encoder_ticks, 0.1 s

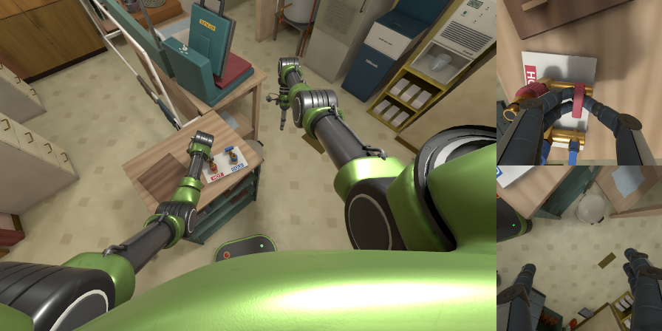R joints 10 58 20 1 -111 2, 686 -327 204, 10 -2 -99, 97 -21 10, 126, tips 0 -75 146, 12 74 147, -12 74 147. L joints -18 21 61 -23 -52 -139, 613 77 64, -6 -1 -100, 97 23 -7, 7, tips 0 11 142, 12 -13 145, -12 -13 145. Torso joints 832. Base. Camera 90 -16 956, 43 -10 -90, -23 -97 0
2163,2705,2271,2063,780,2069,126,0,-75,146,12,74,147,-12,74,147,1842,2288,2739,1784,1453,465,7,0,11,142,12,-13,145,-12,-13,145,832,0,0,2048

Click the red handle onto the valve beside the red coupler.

2163,2744,2191,2062,819,2069,126,0,-75,146,12,74,147,-12,74,147,1841,2289,2728,1781,1461,472,0,0,-19,123,12,16,130,-12,16,130,830,0,0,2048
